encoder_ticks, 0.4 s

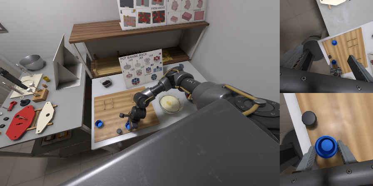R joints 60 23 -108 112 -46 -38 86, 348 -55 795, 9 34 -94, 97 -26 0, 54. L joints 145 35 -132 115 -68 37 -154, 460 300 1242, 0 0 -100, 72 -69 0, 110. Torso joints 825. Base. Head -26 54. Camera 116 -32 1511, 53 -25 -81, -43 -90 0
2730,2314,821,3323,1524,1614,3028,54,3703,2451,548,3353,1277,2465,298,110,825,0,0,2048,1756,2666

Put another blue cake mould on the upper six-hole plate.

2745,2315,827,3346,1499,1614,3059,40,3703,2451,548,3354,1277,2465,298,110,825,0,0,2048,1756,2666
